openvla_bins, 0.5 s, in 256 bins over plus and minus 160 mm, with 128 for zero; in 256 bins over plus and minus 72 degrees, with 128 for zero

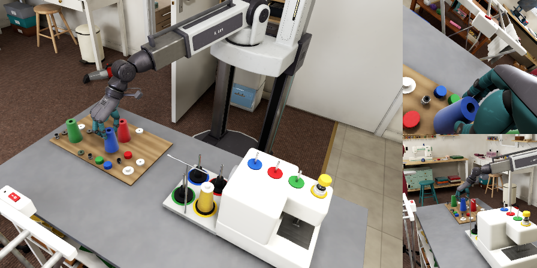R -337 -5 1023, -7 76 65, -61 48 -63, 32, tips 15 21 122, 24 68 123, 6 68 123, -8 28 65, -17 31 57. Base. Camera 798, 6 -76 -65

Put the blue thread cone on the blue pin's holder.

185 115 92 129 118 118 48 128 128 128 128 128 128 128 128 128 128 128 128 128 128 128 128 128 128
